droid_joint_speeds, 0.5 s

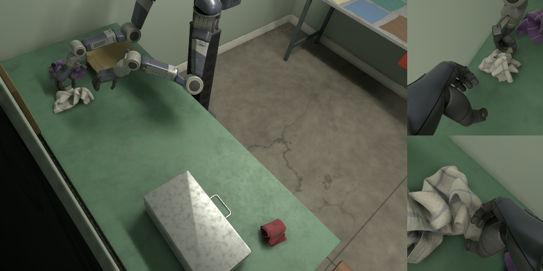R joints -4 42 10 46 -4 -50 -4, 680 -197 816, 0 0 -100, 100 0 0, 32, tips 15 23 124, 21 70 125, 4 70 125, -13 71 122, -28 73 110. L joints 31 40 -61 93 35 -62 3, 562 45 961, 17 -12 -98, -81 55 -21, 50, tips 15 -14 124, 21 -79 125, 4 -79 125, -13 -80 121, -28 -82 109. Torso joints 637. Base. Camera 937 1108 2041, -43 -40 -80, -77 63 10

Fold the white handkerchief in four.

[0.00, 0.00, 0.00, -0.05, 0.00, 0.04, 0.00, 0.67, 0.000, 0.000, 0.000, 0.000, -0.001, 0.002, 0.000, 0.002, 0.002, 0.000, 0.000, 0.000, 0.000, 0.000, 0.000, -0.01, 0.01, 0.00, -0.01, 0.00, 0.00, 0.00, 0.48, 0.000, 0.000, 0.000, 0.000, 0.000, 0.000, 0.000, 0.000, 0.000, 0.000, 0.000, 0.000, 0.000, 0.000, 0.000, 0.000, 0.000, 0.000, 0.000]
